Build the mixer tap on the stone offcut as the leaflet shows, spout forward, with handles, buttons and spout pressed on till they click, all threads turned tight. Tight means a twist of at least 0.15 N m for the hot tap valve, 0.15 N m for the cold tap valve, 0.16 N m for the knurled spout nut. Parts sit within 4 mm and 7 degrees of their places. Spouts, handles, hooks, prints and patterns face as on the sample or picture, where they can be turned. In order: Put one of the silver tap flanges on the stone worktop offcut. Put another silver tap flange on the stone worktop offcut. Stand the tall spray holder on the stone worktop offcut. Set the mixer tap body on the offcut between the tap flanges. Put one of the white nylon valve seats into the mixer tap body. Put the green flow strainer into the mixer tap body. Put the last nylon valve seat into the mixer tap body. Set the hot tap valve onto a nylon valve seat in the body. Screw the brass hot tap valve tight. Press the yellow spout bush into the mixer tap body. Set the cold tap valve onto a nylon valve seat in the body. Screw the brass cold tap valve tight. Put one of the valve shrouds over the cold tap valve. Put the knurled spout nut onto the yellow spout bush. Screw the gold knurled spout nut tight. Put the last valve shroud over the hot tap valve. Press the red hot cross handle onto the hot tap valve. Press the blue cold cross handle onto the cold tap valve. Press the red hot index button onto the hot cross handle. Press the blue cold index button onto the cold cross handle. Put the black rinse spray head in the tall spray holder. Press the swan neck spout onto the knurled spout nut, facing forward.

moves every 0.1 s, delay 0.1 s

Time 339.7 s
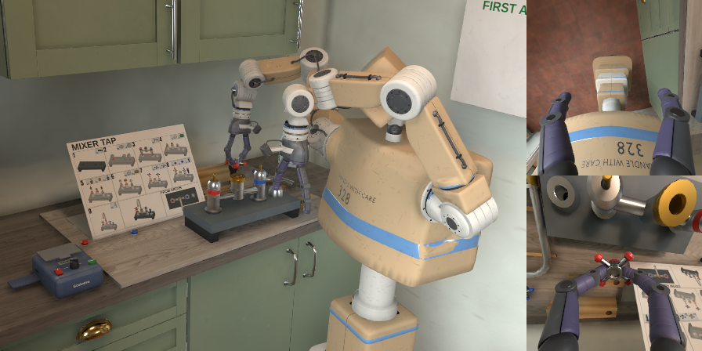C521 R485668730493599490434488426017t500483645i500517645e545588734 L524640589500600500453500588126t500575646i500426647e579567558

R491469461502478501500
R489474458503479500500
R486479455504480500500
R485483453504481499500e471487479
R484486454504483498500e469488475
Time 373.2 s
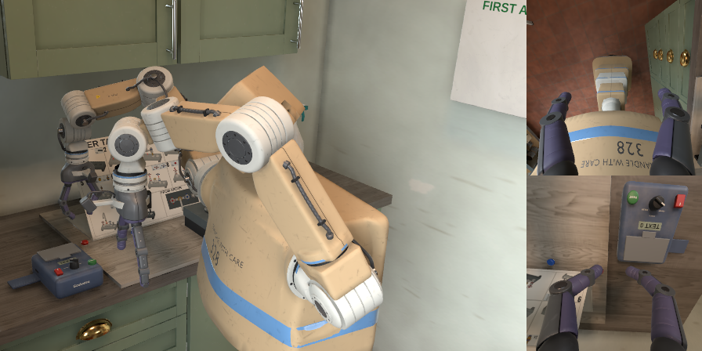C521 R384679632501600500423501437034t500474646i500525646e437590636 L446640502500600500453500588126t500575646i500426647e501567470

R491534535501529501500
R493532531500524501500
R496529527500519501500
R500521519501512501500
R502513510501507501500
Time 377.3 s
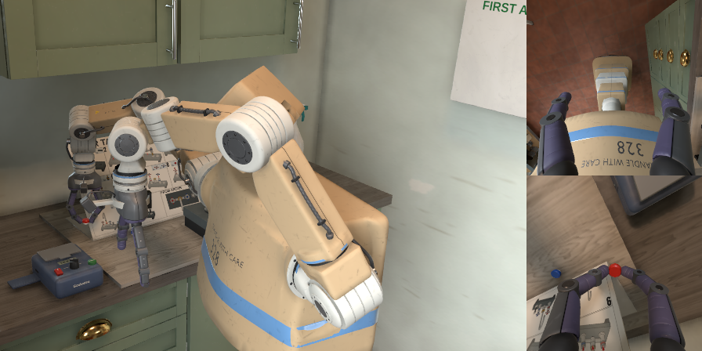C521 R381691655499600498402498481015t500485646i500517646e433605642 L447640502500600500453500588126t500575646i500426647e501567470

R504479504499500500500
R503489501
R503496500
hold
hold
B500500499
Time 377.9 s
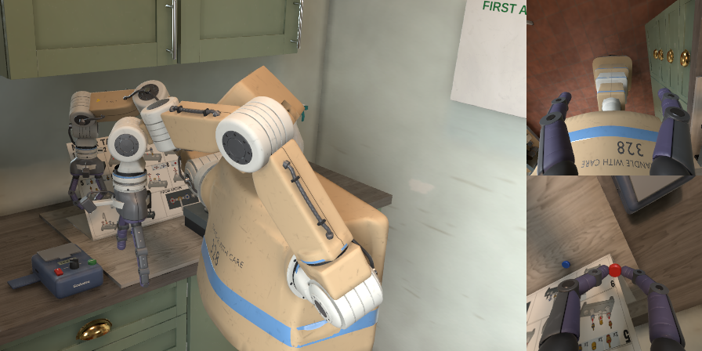C521 R382683656499600496402498480015t500485646i500517646e434600641 L446640502500600500453500588126t500575646i500426647e501567470

B500503490
B499508473
B498513456
B497516444
B497517440
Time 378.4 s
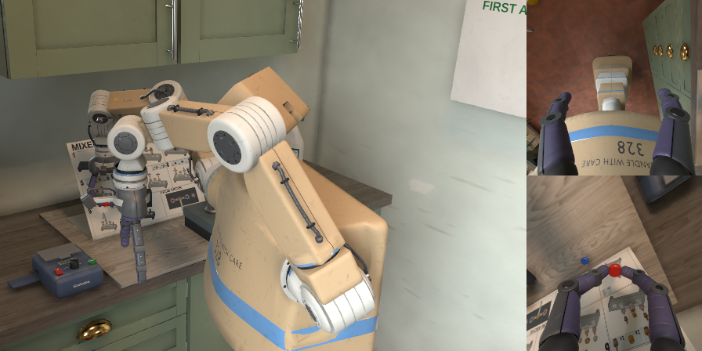C521 R397683665499600497400499490015t500485646i500517646e445600644 L446640505500600500462500593126t500575646i500426647e499566468

B498516444
B498513453
B498508470
hold
hold
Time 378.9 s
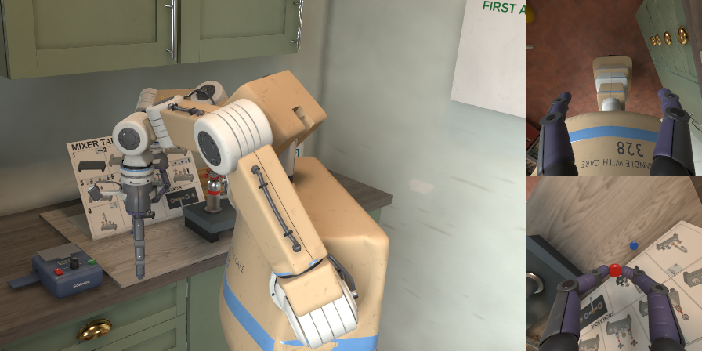C521 R426683676498600497400498507015t500485646i500517646e471600648 L448640510500600500478500598126t500575646i500426647e493567466

hold
hold
hold
hold
hold
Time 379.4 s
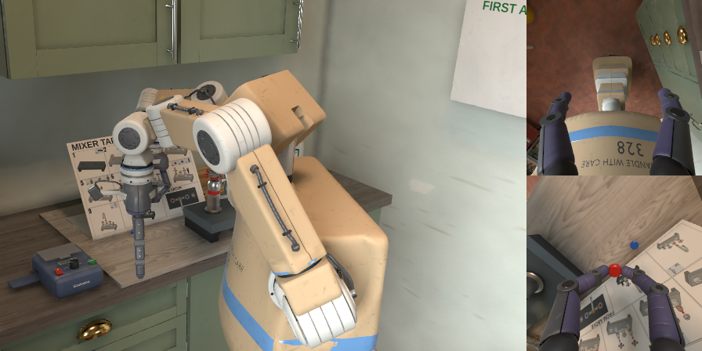C521 R425683677498600497400498506015t500485646i500517646e472600648 L448640510500600500478500597126t500575646i500426647e493567466

hold
R503494503500501500500
R506488507500502500500
R514479512501506500500e500489495
R522472515501509500500e505483494
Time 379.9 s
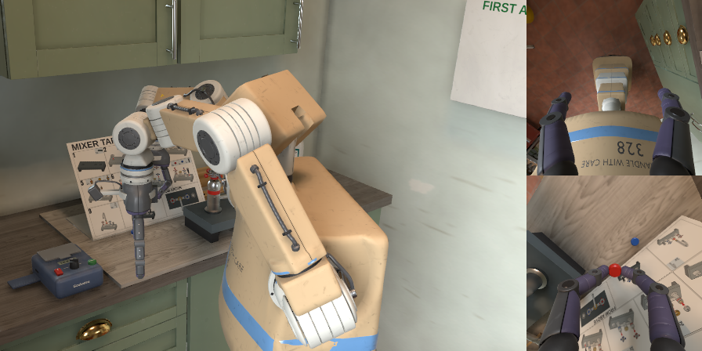C521 R427680679498600497400499509015t500485646i500517646e471600647 L448640511500600500478500597126t500575646i500426647e493567466

R532468514500512499500e512481494
R538468512501515499500e517479494
R543469510501517499500e523478494
R545471506501518499500e524480494
R547473504501518499500e526483494
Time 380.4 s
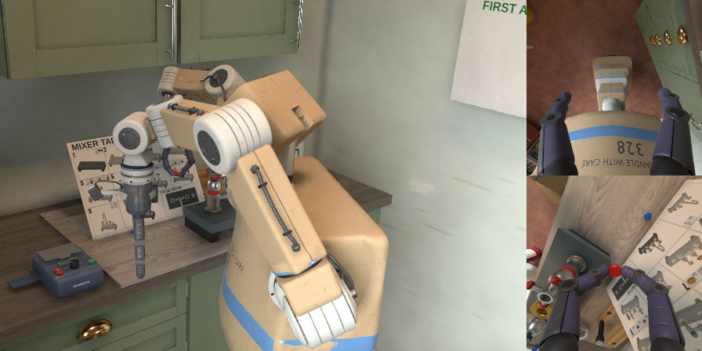C521 R445664687498600499406499535015t500485646i500517646e481588645 L448640510500600500478500597126t500575646i500426647e493567466

R547476503501516498500e524484491
R545480501500514498500e523486491
R540485499500511499500e520491494
R529493499500507499500
R518499499
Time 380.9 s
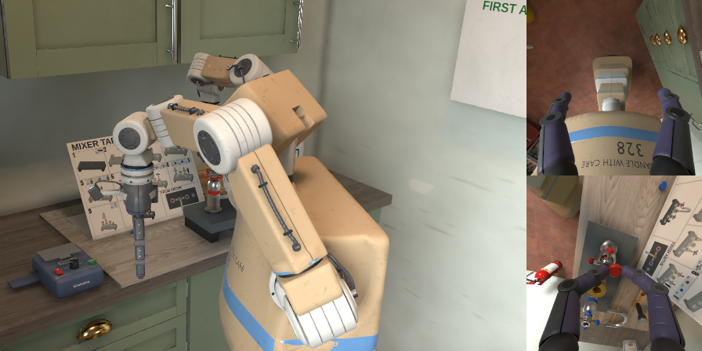C521 R468654688499600500419499558015t500485646i500517646e497580640 L448640510500600500478500597126t500575646i500426647e493567466

R508500499500501499500
hold
hold
hold
hold
R501500499
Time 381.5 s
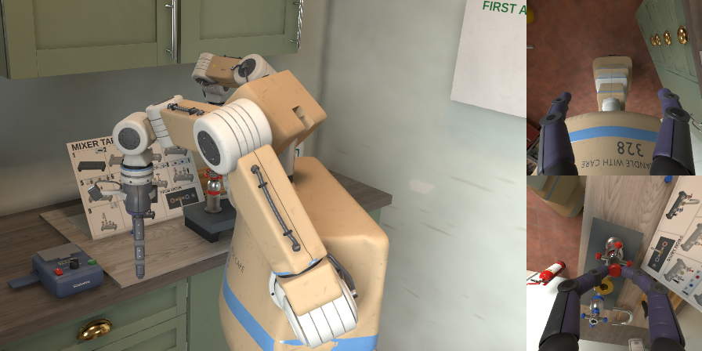C521 R471655688500600500420500560015t500485646i500517646e500579640 L448640510500600500478500597126t500575646i500426647e493567466

R501502499
R501503498
R502503498
R502503498
R502503498
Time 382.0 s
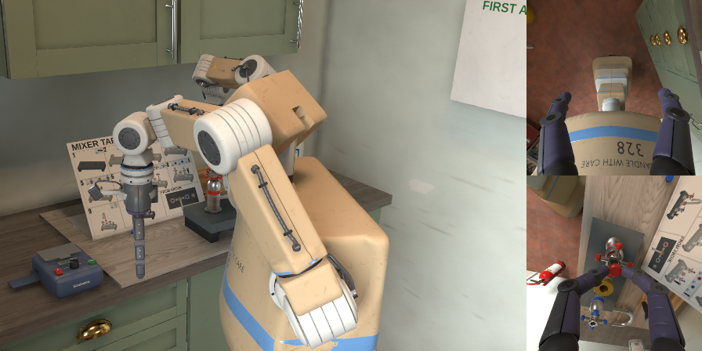C521 R471656688500600500420500560015t500485646i500517646e501580641 L448640511500600500478500597126t500575646i500426647e493567466

R502504498
R501504499
R501503499
R502503499
R502504499
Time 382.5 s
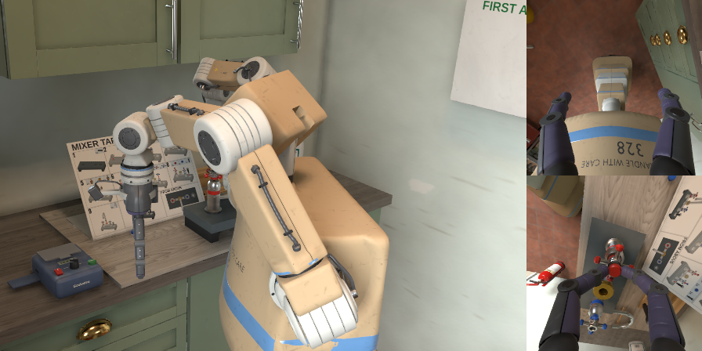C521 R471659688500600500420500560015t500485646i500517646e502582642 L448640510500600500478500597126t500575646i500426647e493567466

R502504499
R501502499
hold
hold
hold
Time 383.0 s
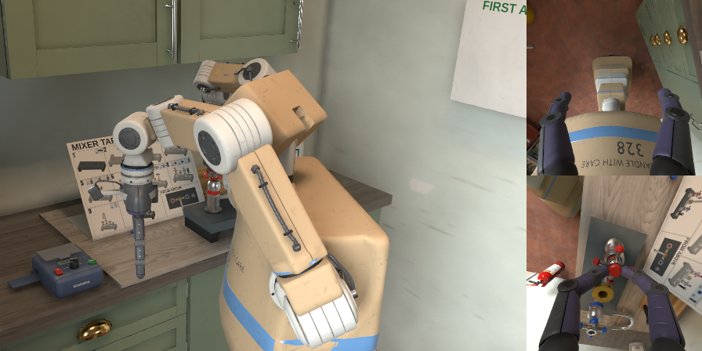C521 R471661688500600500420500560015t500485646i500517646e503583643 L448640510500600500478500597126t500575646i500426647e493567466

Rt500507498i500490497
Rt500501500i500499500
Rt500498500i500502500
Rt500496500i500504500
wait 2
Rt500498500
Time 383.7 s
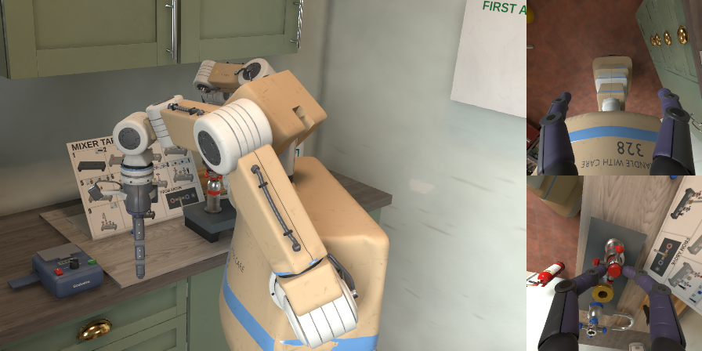C521 R471661688500600500420500560023t500480646i500521647e503583643 L448640511500600500478500597126t500575646i500426647e493567466

hold
R502496498
R501493499
R501490499501500501500
R501489499
R501491499
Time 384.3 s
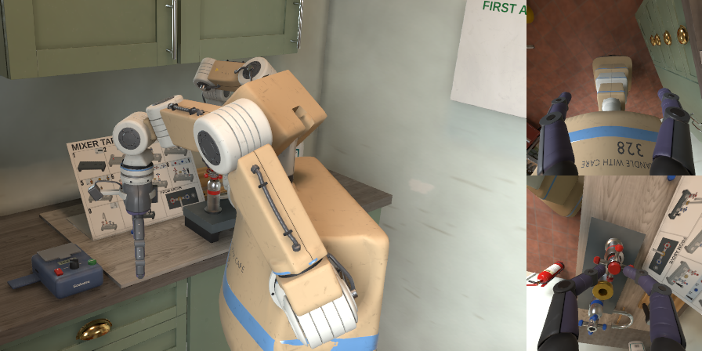C521 R471658688500600500420499560025t500479646i500521647e503582642 L448640511500600500478500597126t500575646i500426647e493567466

R501495500
hold
hold
Rt500506500i500495500
hold
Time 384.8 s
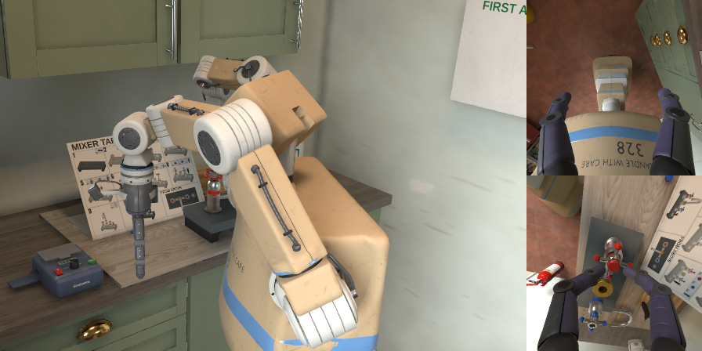C521 R471657689500600500420499560025t500479646i500521647e502581641 L448640511500600500478500597126t500575646i500426647e493567466

R502499498t500506500i500495500
Rt500506500i500495500
Rt500506500i500495500
Rt500506500i500495500
Rt500506500i500494500
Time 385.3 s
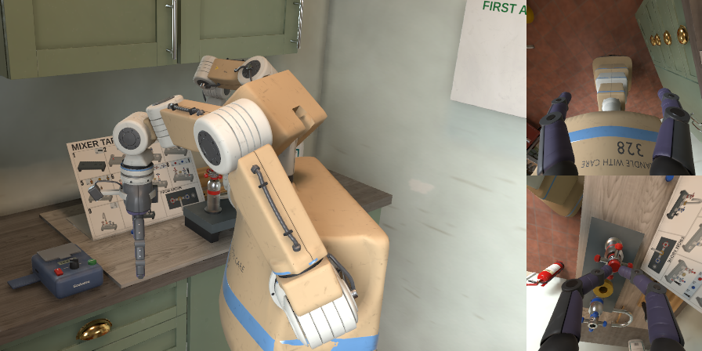C521 R471657688499600501420499560007t500490646i500513647e503581641 L448640510500600500478500597126t500575646i500426647e493567466

Rt500505500i500494500
Ri500494500
Rt500502499i500498499
R501499499t500512494i500483492
Rt500507496i500490495
R502500499t500504499i500494498
Rt500503499
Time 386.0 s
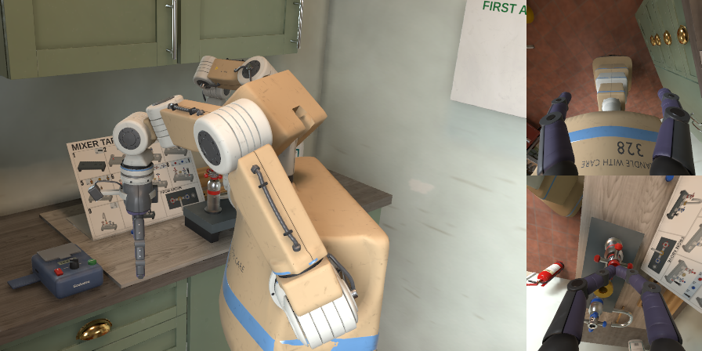C521 R471657688500600500420499560000t500496646i500507647e502581641 L448640510500600500478500597126t500575646i500426647e493567466

R501501499i500495498
R501503499t500517490i500474485
R501506499t500531478i500457466
R501508499t500537469i500450451
R501508499t500536470i500450452
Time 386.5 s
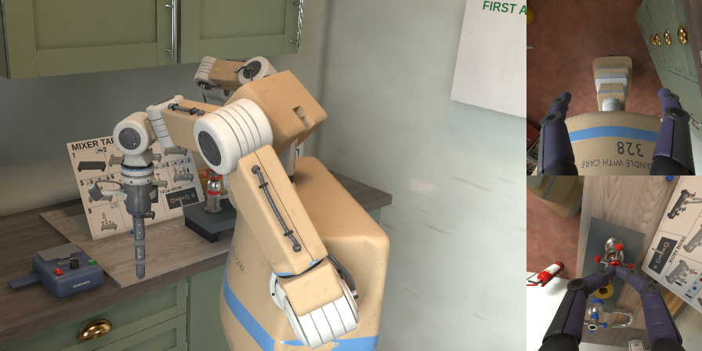C521 R471658688499600501420499560000t500497645i500507646e503581642 L448640510500600500478500597126t500575646i500426647e493567466

R501508499t500535471i500450453
Rt500535472i500450454
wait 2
R501505499
R501502499
R501499499
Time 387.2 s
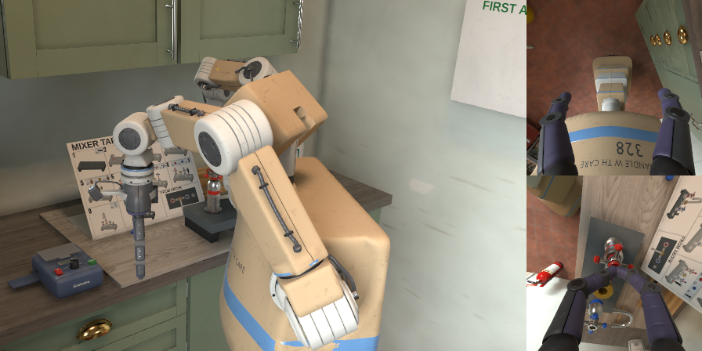C521 R471658688499600501420499560000t500498644i500507645e503582642 L448640510500600500478500597126t500575646i500426647e493567467

R501496499
R502490499
R500485498500499500500t500534473i500451454
R488484497499495499500t500523483i500461470
R473489497498489497500t500498497i500490493
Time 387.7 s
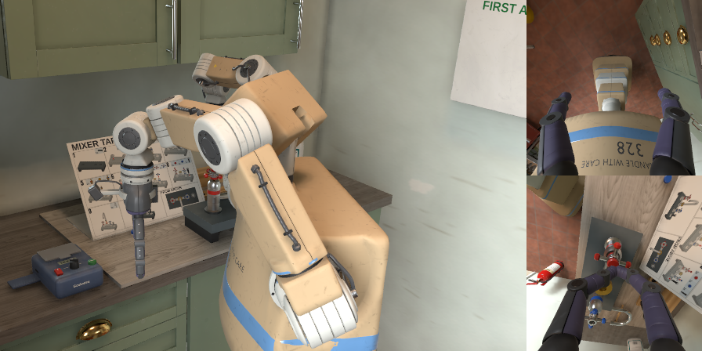C521 R470654688500600500419500559000t500498644i500507646e501580640 L448640511500600500478500597126t500575646i500426647e493567466

R460502496497483495500t500479501i500515500
R454516495496478495500t500479502i500519501
R455525492495474497500
R457529490495470498500
R461532487496469500500
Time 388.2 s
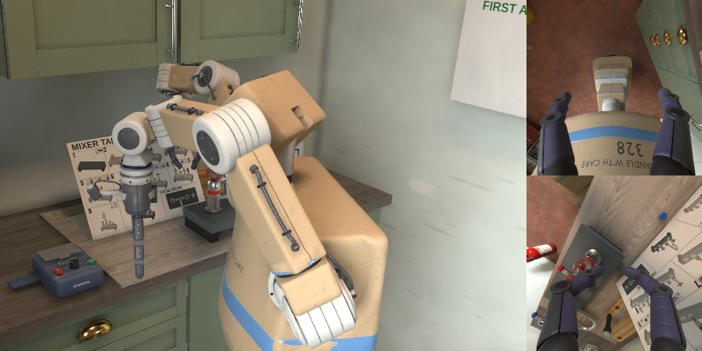C521 R447661686509599495403510523030t500476646i500523646e475584639 L447640511500600500478500597126t500575646i500426647e493567466

R463535484497468502500
R466535482498468504500
R466536482499468506500
R465536483500470507500
R464536485501472507500
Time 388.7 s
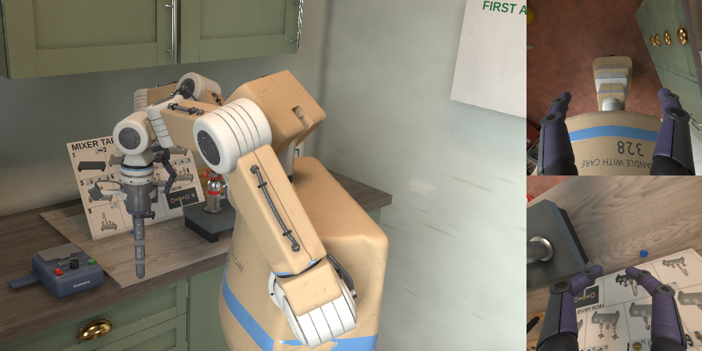C521 R427681677509600496407507465033t500475646i500525646e463592639 L448640510500600500478500597126t500575646i500426647e493567466

R466534488502477507500
R470531490502482507500
R481524494502488506500
R491516497502493504500
R498506498
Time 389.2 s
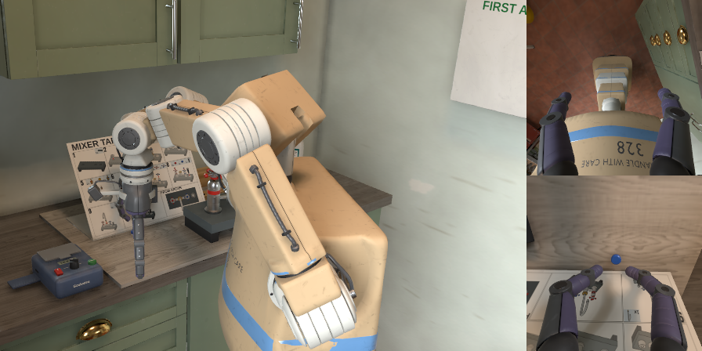C521 R412698673501600500424501436033t500475646i500525646e456601639 L448640511500600500478500597126t500575646i500426647e493567466

R500500499500499501500
hold
hold
R502503499
R502508499t500501500
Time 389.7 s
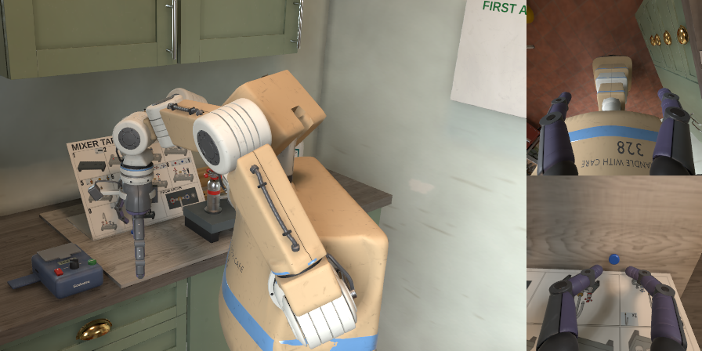C521 R411699673500600500425500434033t500475646i500525646e455603640 L448640510500600500478500597126t500575646i500426647e493567466

R502514499t500504499i500495499
R502518500t500503500i500497500
R501515500t500505499i500494499
R502511499t500499500i500501500
R502504498t500499501i500501501
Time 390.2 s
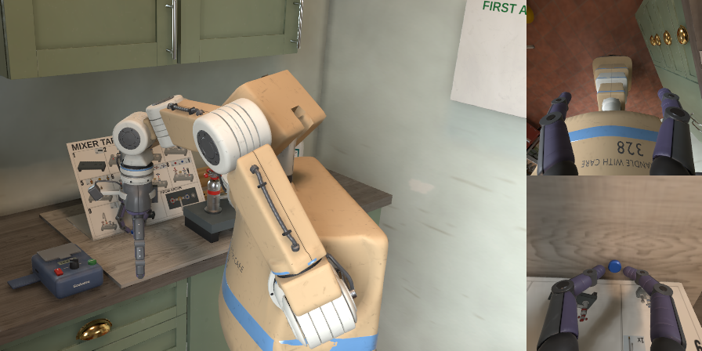C521 R411708673500600500425500434024t500479645i500520646e454608641 L448640511500600500478500597126t500575646i500426647e493567466

Rt500499501
R502498499
Rt500506500i500495500
hold
Rt500506500i500495500
Rt500506500i500495500
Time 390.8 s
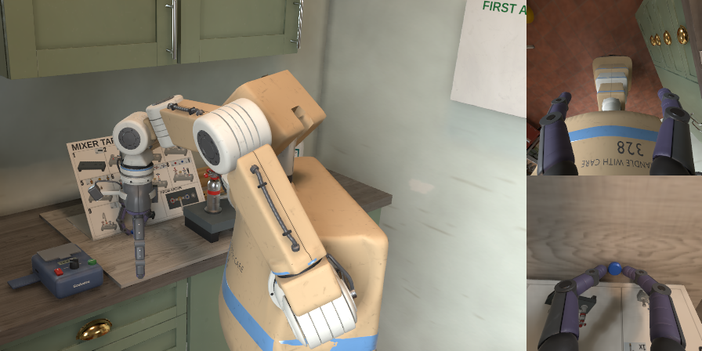C521 R411709673500600500425500434020t500482646i500519647e454609641 L448640511500600500478500597126t500575646i500426647e493567466

Rt500503499i500497499
Rt500507497i500489496
Rt500511494i500482492
Rt500513494i500480491
Ri500480492
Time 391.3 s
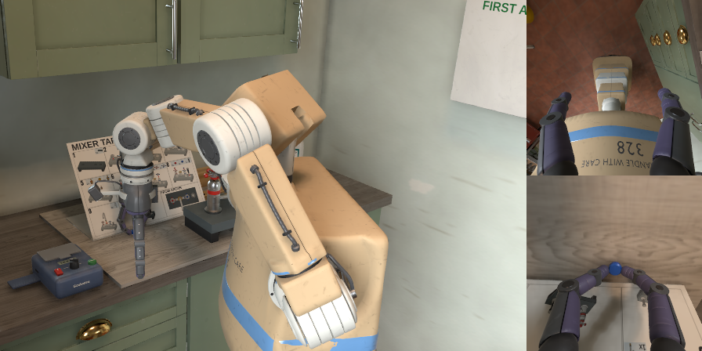C521 R411709673500600500425500434015t500485646i500517646e454609641 L448640510500600500478500597126t500575646i500426647e493567466

Rt500511496i500483494
Rt500507498i500489497
Rt500505498i500491497
hold
R502497499t500506498
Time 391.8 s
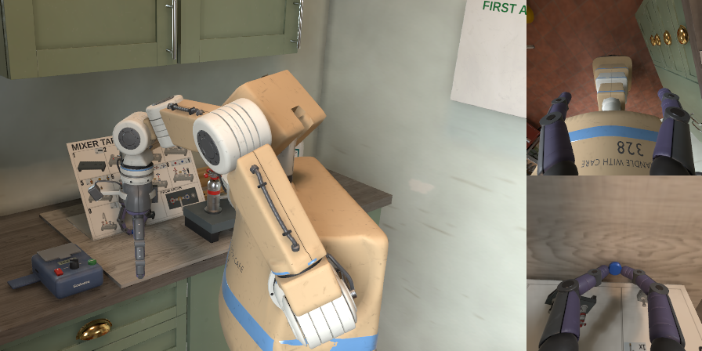C521 R411709673500600500425500434016t500484646i500517647e454609641 L448640510500600500478500597126t500575646i500426647e493567466

R502491498
R503483497500499500500
R508472491500496500500e507477496
R513463483500493500500e514466495
R516457475500490500500t500507497i500490496e520461493
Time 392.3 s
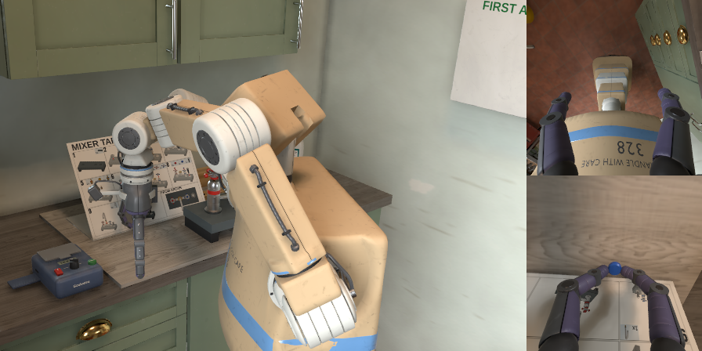C521 R413701671500600500427500431016t500484646i500517646e456603640 L448640511500600500478500597126t500575646i500426647e493567466

R517457469499488500500t500509497i500488496e521462490
R516457465499485500500t500510496i500486495
R514460463499484500500t500511496i500484494
R512462461499484499500t500512495i500482493e520475488
R510463459499484499500t500513495i500481492e520483494
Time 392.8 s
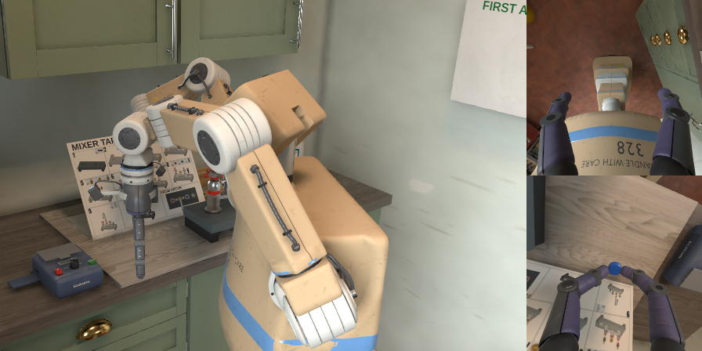C521 R421679653498600500447499415015t500485646i500516646e469582635 L448640510500600500478500597126t500575646i500426647e493567466

R507464456499483500500e518489497
R505465455499483500500e514493499
R504466454499484500500e507497499
R502467453498486499500e501499499
R500471455498488499500e495500498
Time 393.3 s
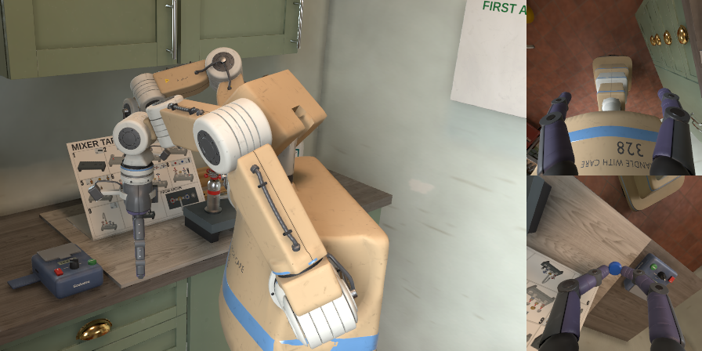C521 R424661630498600498474498403014t500485646i500516646e480575633 L448640510500600500478500597126t500575646i500426647e493567466

R499475460499490500500e493496492
R499481469499493500500
R500488481499497500500
R500493489t500511496i500483494
R501497496t500507497i500489496
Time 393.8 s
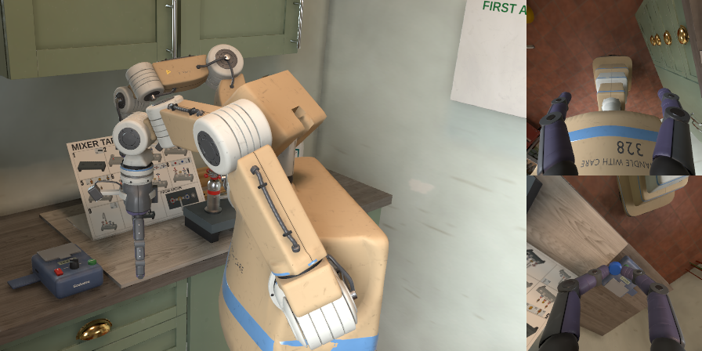C521 R423651614498600497487497401014t500485646i500516646e479573630 L448640510500600500478500597126t500575646i500426647e493567467

Rt500505498i500491497
hold
R502499499500499500500t500506498
B498498500
R501498499500500500500 B494495500
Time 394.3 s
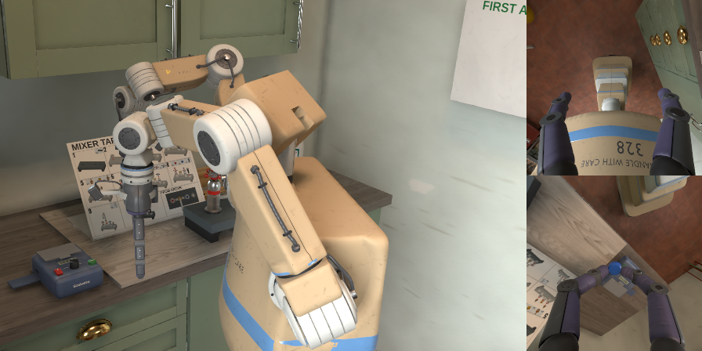C521 R423651614499600497487497401016t500484646i500516646e479573630 L448640510500600500478500597126t500575646i500426647e493567467

B489492500
B484488500
B480485500
B476482500
R501499498 B472478500
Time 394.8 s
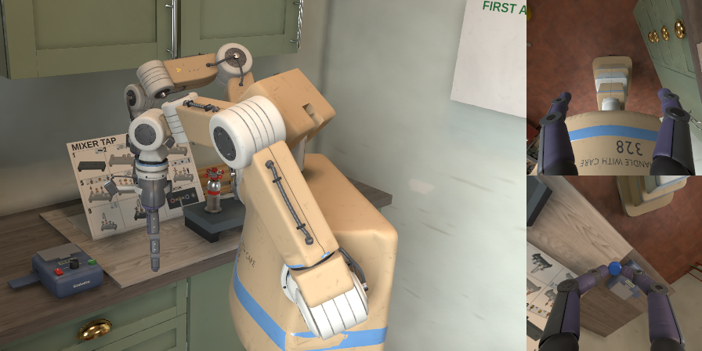C521 R429651622499600497487496401016t500484646i500516646e484573636 L454640518500600500478500597126t500575646i500426647e498567473

B468475500
B465474500
B462471500
B460469500
B458467500
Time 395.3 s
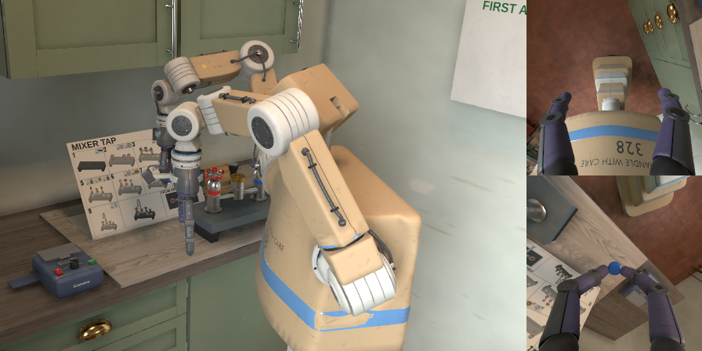C521 R444651640499600497487497401016t500484646i500516646e498573653 L469640536500600500478500597126t500575646i500426647e513567490

B456466500
B454465500
B454465500
B453463500
B453464500
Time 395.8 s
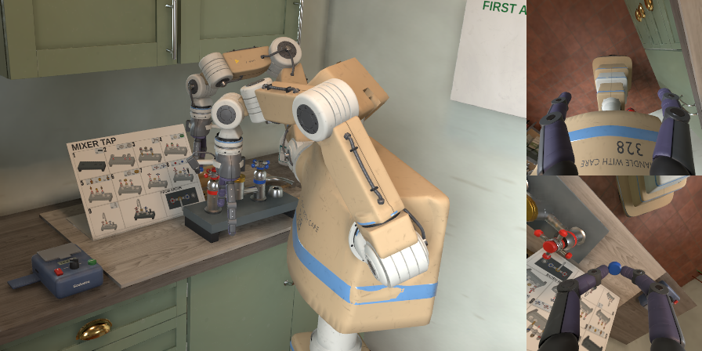C521 R464651664499600497487496401016t500484646i500516646e518573677 L489640560500600500478500597126t500575646i500426647e532567514

B453464500
B454465500
B455466500
B458468500
B461469500
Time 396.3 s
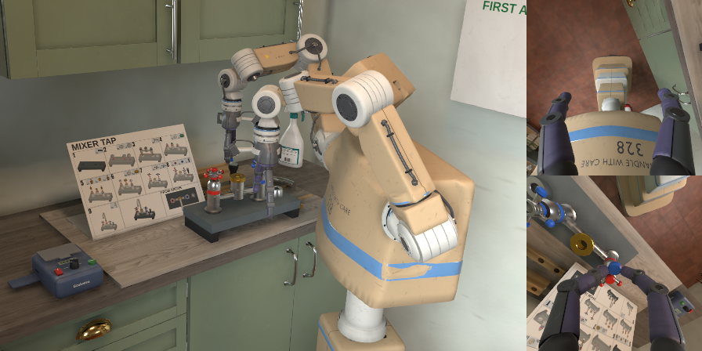C521 R484651688499600497487496401016t500484646i500516646e538573701 L509640584500600500478500597126t500575646i500426647e552567538

B462470500
B465473500
B469476500
B473480500
B477482500
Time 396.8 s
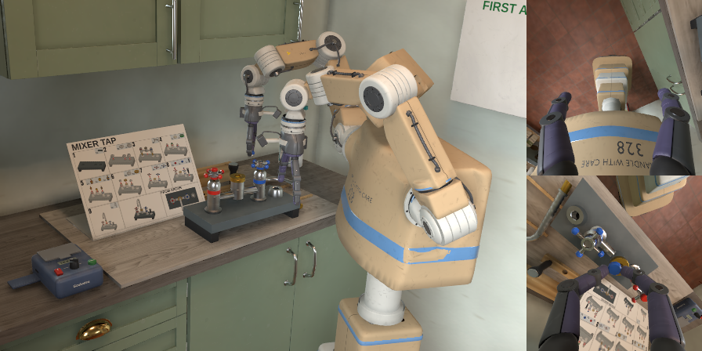C521 R499651707499600497487496401016t500484646i500516646e553573720 L524640603500600500478500597126t500575646i500426647e568567557

B481485500
B484488500
B489492500
B494496500
hold
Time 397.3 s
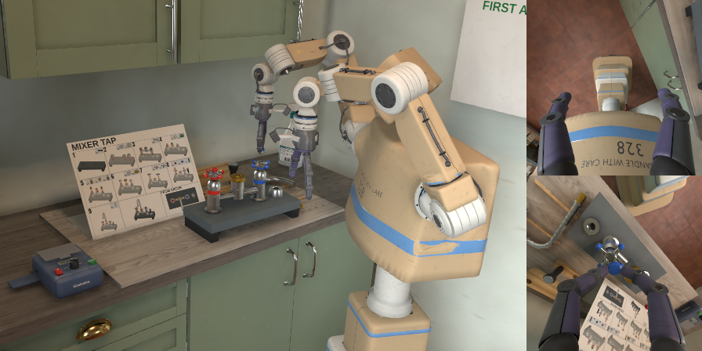C521 R506651715499600496487496401016t500484646i500516646e561573730 L531640611500600500478500597126t500575646i500426647e575567567

hold
hold
hold
hold
hold
